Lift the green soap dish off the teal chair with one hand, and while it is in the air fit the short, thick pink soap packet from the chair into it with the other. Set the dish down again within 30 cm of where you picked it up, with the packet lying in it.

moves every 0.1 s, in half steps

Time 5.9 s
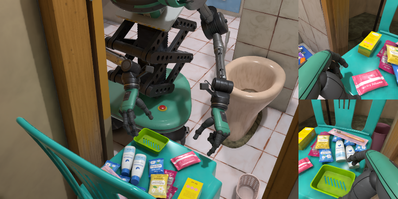C538 R494694462547582468444500417092t515494624i524600625m506601625r490540566l479539559e424647559 L548697442445579474457500590047t515496624i515411625m506457574r490460566l479461559e570640559

hold
hold
R500504500 L496502500
R500516496498500498500 L485510494
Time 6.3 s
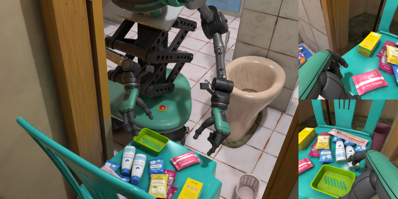C538 R494694462547582468444500417092t515494624i524600625m506601625r490540566l479539559e424647559 L548697442445579473457500590047t515496624i515411625m506457574r490460566l479461559e570639559

R503532494496500496500 L473522487e488516485
R503548494498500496500 L462538482e485520476
R501554494498500496500 L458548479498498500500e481522472
R500548496 L471546487e484518478
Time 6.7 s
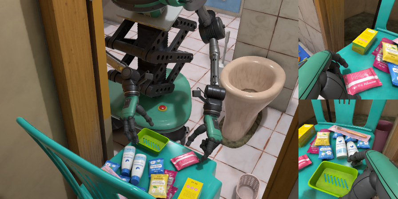C538 R494703461550580466444500417092t515494624i524600625m506601625r490540566l479539559e428647559 L541704439444579473456500590047t515496624i515411625m506457574r490460566l479461559e567644554

R500536500 L490536497
R500518502 L500520500
hold
hold
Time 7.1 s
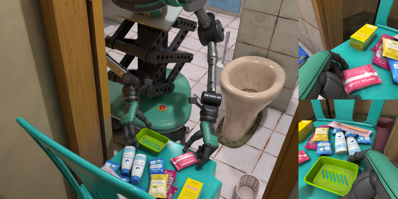C538 R494707461550580466444500417092t515494624i524600625m506601625r490540566l479539559e429648560 L539709438444578472456500590048t516496624i515411625m506457574r490460566l479461559e566645553

Rt500504500i500497500m500497500 Lt499496500i500504500
Rt500510500i500492500m500492500 Lt499491500i500510500
Rt500513500i500489500m500488500 Lt499487500i500514500
Rt500513500i500489500m500488500 Lt499488500i500513500
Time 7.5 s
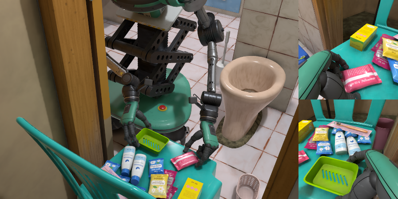C538 R494708461550580466443500418076t515502624i524593626m506593625r490540566l479539559e429648560 L539709438444578472456500590037t516490624i515419625m506457574r490460566l479461559e566645553

Rt500501500i500501500m500493500 Lt499489500i500512500
Rt500509501i500498501m500499500r500500499 Lt500497500i501504500
Rt501517501i499494501m500497500r500500497l500500498 Lt500490499i502511499m500500497r500499498l500500498
Rt501524499i499489500m500494499 Lt501482497i503519496r500500497
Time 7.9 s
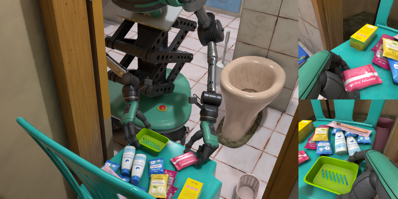C538 R494708461550580466443500418072t515505625i524594626m506591626r490540564l479539558e429648560 L539709438445578472456500590034t516488625i515422626m506457573r490459565l479460558e566645553

R500500500t501520499m500491499r500500497l501500497 Lt500480497i502520496m500500497l501500497
Rt501520499i499487501m500490499r500500497 Lt500478497i502521496m500500497r500500497
Rt501519499i499487501l501501497 Lm500500497r500500497l501499498
Rr500500497 Lm500500497l500500498
Lm500500497r500500497l500500498
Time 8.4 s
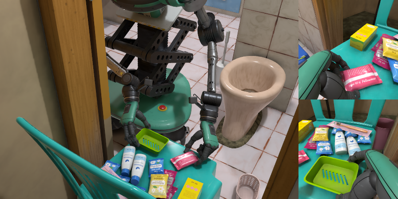C538 R494708461550580466443500418071t515506625i524593625m506591625r490540560l479540555e429648560 L539709438444578473456500590033t516487625i516423625m506456568r490460561l479460555e566645553

Rr500501497l500500498 L500498502
R500494500 L504486502m500500497r500499497l500499498
R500488500 L508468505500502498500
R500480500r500501498l500501498 L505444509500508496500t502479496m500500497r500499498l500499498
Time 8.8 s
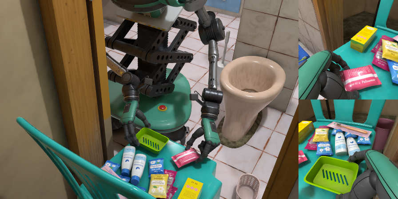C538 R494706461550580466443500417071t515506625i524593625m506591625r490540558l479540553e429648560 L540704439445579473457500590032t515487625i516423625m506456565r490459558l478459553e567644554

R500474500 L499426512501514492500
R500468500 L487424513501522488500
R502464500500498500500r500502499l500501499 L474430513500528486500m500498499r500499499l500499499
R504460498500494500500e481490490 L468436513500532486500
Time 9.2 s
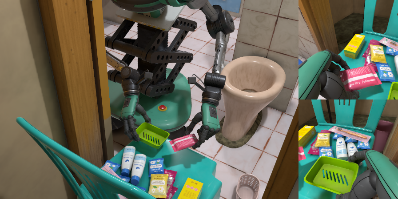C538 R494699461550580467444500417071t515506625i524593625m506591625r490542556l478541551e427648560 L537689442449584483473503596033t515487624i516423625m506455563r490458557l478458551e575637555

R506460497500488500500e478486483 L466436512502532486500
R509466495500484500500e480486484 L464440514502532484500t503479497r499498499
R511474495500484500500e483488486 L464448514502530484500
R511478495500484498500e484488484 L464458514502530484500
